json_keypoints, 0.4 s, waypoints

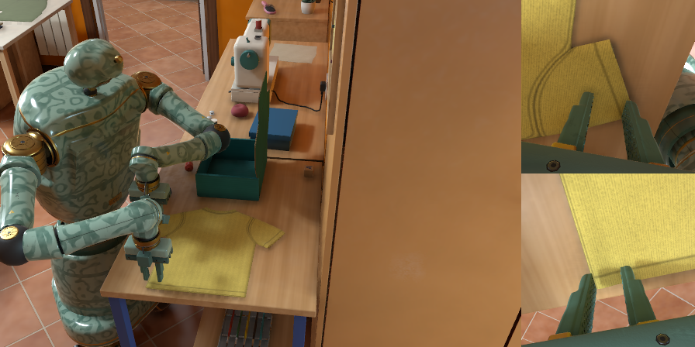R 539 -238 33, -1 0 -100, 92 40 -1, 27. L 384 -54 33, 0 0 -100, -92 -39 0, 31. Base. Camera 1265 -901 1026, -42 70 -58, 86 51 0
{"right": {"points": [539.9, -238.2, 153.0, 517.6, -247.7, 33.2, 560.6, -229.1, 32.9]}, "left": {"points": [383.8, -54.0, 153.2, 360.5, -64.4, 33.2, 407.4, -44.3, 33.2]}, "base": [0.0, 0.0, 0.000]}

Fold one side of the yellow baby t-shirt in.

{"right": {"points": [541.7, -239.4, 136.6, 519.4, -248.9, 16.7, 562.4, -230.2, 16.4]}, "left": {"points": [384.7, -53.6, 136.6, 361.5, -64.1, 16.6, 408.4, -43.9, 16.6]}}
